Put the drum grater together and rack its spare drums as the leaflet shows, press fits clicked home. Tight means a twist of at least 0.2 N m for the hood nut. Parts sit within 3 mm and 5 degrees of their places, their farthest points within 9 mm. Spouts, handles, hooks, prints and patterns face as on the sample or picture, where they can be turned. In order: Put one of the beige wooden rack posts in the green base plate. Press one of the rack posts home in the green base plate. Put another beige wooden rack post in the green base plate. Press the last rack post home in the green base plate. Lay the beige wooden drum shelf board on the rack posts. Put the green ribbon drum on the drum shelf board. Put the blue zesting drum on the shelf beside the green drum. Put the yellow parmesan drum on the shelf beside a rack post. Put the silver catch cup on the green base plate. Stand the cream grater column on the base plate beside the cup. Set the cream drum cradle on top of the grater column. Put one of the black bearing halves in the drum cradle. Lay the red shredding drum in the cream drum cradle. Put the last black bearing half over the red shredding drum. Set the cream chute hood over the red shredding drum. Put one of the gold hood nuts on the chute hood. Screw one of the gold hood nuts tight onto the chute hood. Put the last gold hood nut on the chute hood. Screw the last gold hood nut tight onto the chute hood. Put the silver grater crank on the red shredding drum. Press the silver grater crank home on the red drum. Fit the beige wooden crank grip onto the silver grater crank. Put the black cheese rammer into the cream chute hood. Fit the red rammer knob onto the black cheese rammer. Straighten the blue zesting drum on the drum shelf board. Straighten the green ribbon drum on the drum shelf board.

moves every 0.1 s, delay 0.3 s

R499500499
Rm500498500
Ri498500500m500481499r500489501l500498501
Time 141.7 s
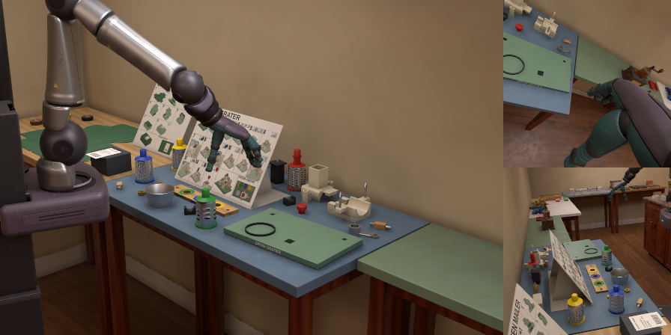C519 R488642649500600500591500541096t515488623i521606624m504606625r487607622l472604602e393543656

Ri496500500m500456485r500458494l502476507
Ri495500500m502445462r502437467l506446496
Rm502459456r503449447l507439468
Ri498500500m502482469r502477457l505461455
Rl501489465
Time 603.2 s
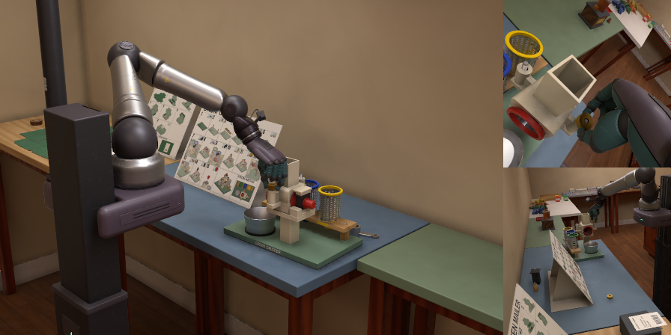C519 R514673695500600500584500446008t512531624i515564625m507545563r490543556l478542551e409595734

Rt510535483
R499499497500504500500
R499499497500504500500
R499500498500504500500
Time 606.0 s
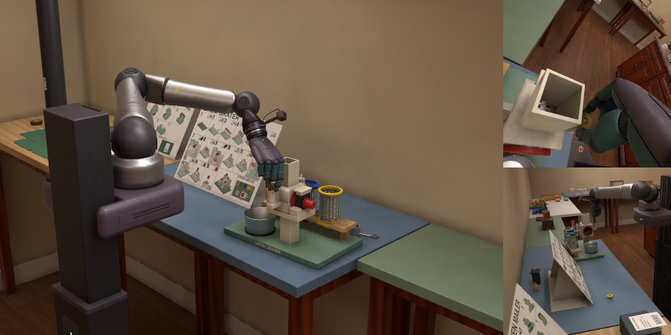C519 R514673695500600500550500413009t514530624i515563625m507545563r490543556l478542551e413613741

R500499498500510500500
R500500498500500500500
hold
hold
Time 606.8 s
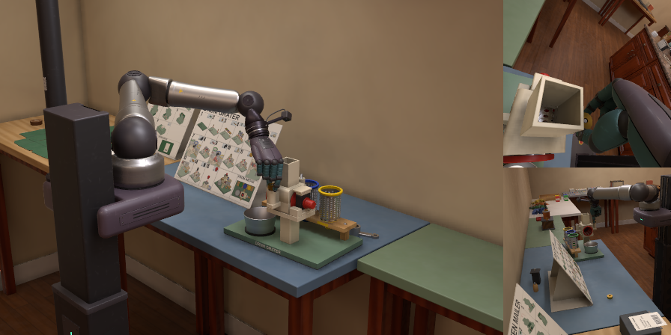C519 R514673695500600500541499409009t515530624i515563625m507545562r490543556l478542551e415615741

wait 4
R500499499500504500500
R500499499500507500500
R500500499500510500500
R500500499500511500500
Rt513537482i507466483
hold
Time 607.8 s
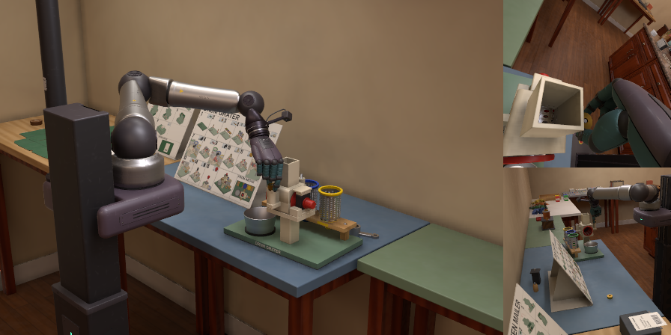C519 R514673695500600499538499407009t514530624i515563625m507545562r490543556l478542551e416615741

hold
hold
hold
Rt508520493i502481493
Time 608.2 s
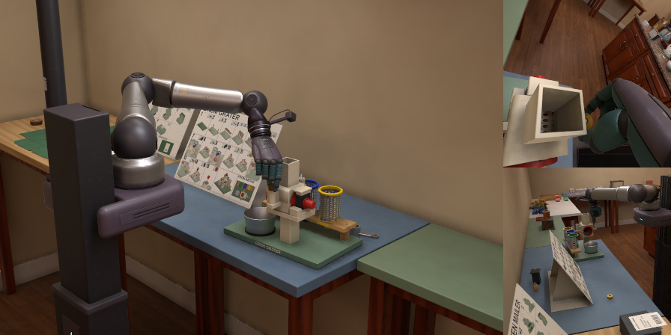C519 R514673695500600499531499405009t513530624i516563625m507545562r490543556l478542551e417616742

Rt501500500i500499500
Rt500498500i500502500
Rt501496500i501504500
Rt501490500i500510500m500499503r500499502l500499501
R500499498t502487500i500513499m500499506r500496504l501497503
Rt502491501i499508500r500499505l500499504
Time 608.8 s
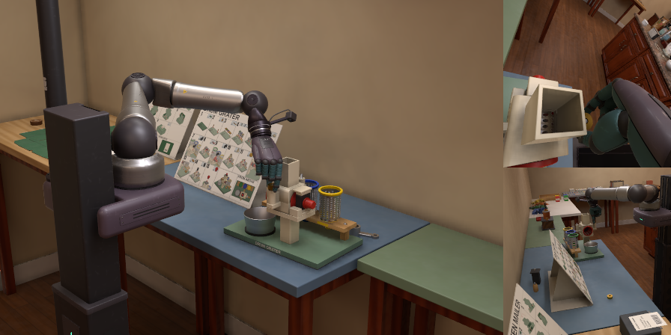C519 R514673695500600499530499405013t512527624i516566626m507545562r490543556l478542551e417616742

R500499498t501497500m500500506r500499503l501499503
Rt501500500m500500506r500501505l501500506
Ri500499500
hold
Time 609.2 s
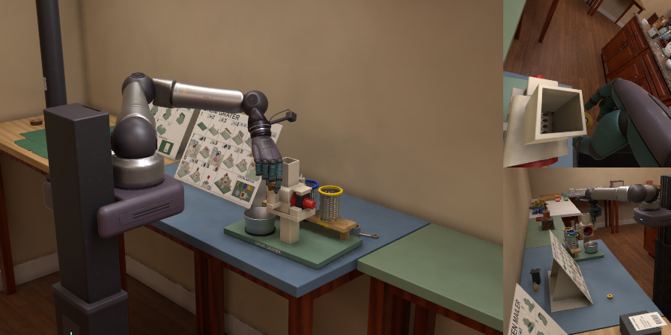C519 R514673695500600499530499405029t514516624i515577625m507543569r490541560l478540554e417616742

Rr500500502
R500497498m500500501
R500494498r500499501
R500487498r500499501
R499481499e499492498
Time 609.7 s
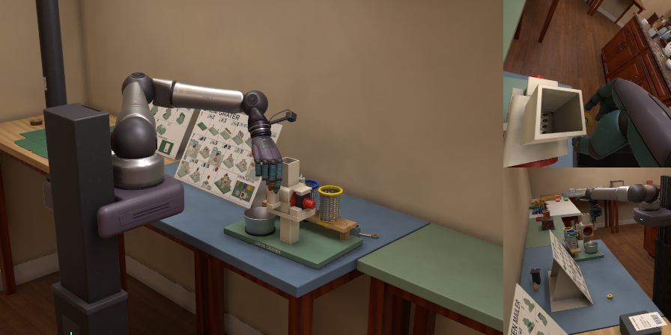C519 R514673695500600499530499405028t515517624i515577625m507543573r490541565l479540559e417616742

R497479503501498500500e493492498
R493483509501494500500
R486490518500488500500
R479499527500483500500
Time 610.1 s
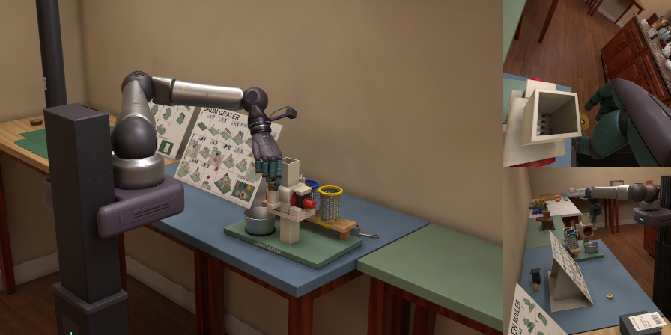C519 R514669695500600499530499405028t515517624i515577625m507543574r490540566l479540559e417614741

R474505535500479500500
R471509539500476500500e449500484
R471511541500475500500e448501482
R470511541500474500500e451502480
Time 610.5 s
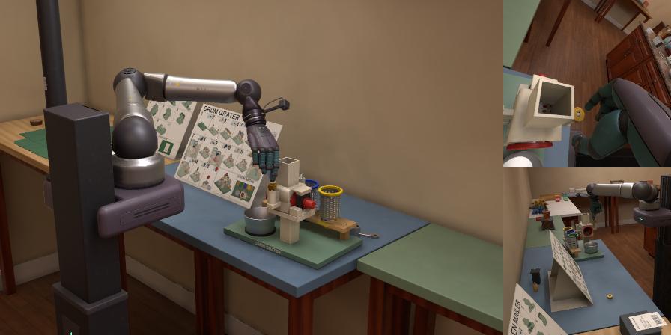C519 R510666702500600500543500410028t515517624i515577625m507543574r490540566l479540559e406612739

R470511541500474500500e454499478
R470511541500474500500e457499477
R469511542501475500500e462499477
R470510541501475500500e465498477
